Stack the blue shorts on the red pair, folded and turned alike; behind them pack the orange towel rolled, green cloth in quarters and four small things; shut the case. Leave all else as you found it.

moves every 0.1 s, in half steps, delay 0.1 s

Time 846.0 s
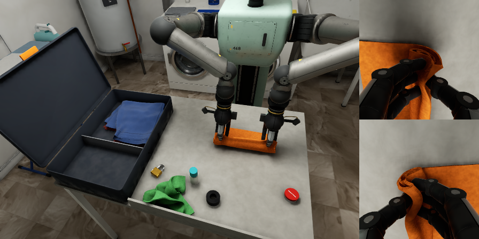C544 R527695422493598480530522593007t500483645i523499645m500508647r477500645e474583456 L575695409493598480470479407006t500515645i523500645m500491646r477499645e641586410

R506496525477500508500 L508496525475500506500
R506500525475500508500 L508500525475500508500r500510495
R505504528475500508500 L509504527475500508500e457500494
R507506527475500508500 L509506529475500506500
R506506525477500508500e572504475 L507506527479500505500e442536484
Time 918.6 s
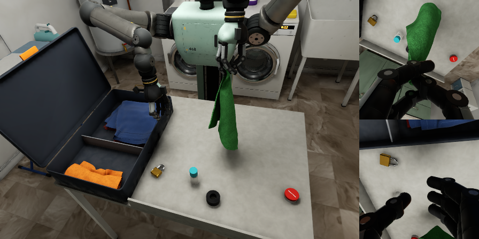C544 R462657422511597479533516593023t500479644i523520647m500520647r477520646e401572487 L529603412491594468599511505000t500498641i523511640m500484649r477510641e606539463

R510496508499500496500 L500500502495536489500
R512496505499500494500 L500500502496536491500
R510496506500500494500 L499500502498536490500r500501500e499496504
R510496508500500494500 L499498502498534490500
R510496508499500494500 L499498502495536489500m500525490e500504492
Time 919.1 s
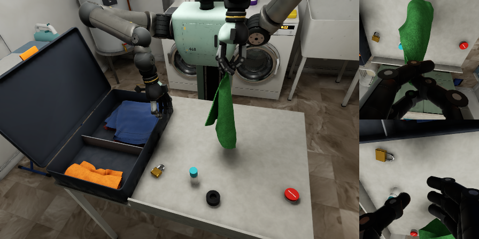C544 R465656423516596479534515593024t500478644i523520647m500520647r477520646e400573488 L529603412489594468596501471000t500498641i523511640m500483649r477510641e607539464

R510496508499498494500 L500500502497536488500e503512479
R510496506 L500500500498534490500i500501500
R512496505501500496500 L500500500498536490500
R512494507500500494500 L500498502498536490500
R513494509499500494500 L500498502496534491500t500484490
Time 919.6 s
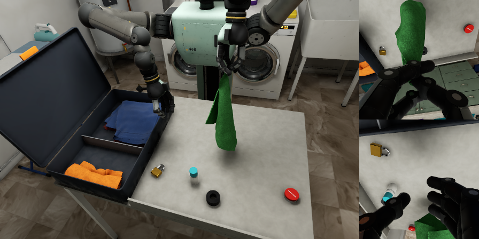C544 R467656424520596479534513593024t500478644i523520647m500520647r477520646e398574489 L529603412488594469580491441000t500497641i523511640m500483650r477510641e608540462

R513496509499500494500 L499498502495534489500
R512496507499500494500 L499498502497534486500
R512496507500500494500 L500498502496536485500e486490508
R512496507500498494500 L500500502494534485500
R515496509498498492500 L499500502495534487500
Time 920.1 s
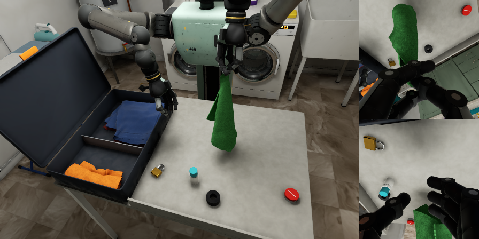C544 R471655426526594478535512593024t500478644i523520647m500520647r477520646e397575490 L529603412489595470555480419000t500497641i523511640m500483650r477510641e606539463

R515496509498500492500 L499498502497534486500
R517496508499500494500 L500498502496534485500
R517496508499500494500 L500500502494532485500e489500488
R517496510500500492500 L500500502494534485500
R517496510500500492500 L500500502496534485500
